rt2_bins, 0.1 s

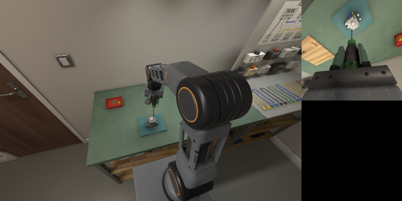R 443 12 236, 0 0 -100, 38 92 0, 31. Base. Head -15 47. Camera 16 146 715, 66 -18 -73, -26 -97 0

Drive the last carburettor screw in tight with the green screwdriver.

0 128 129 128 128 128 82 190 128 128 128 128 128
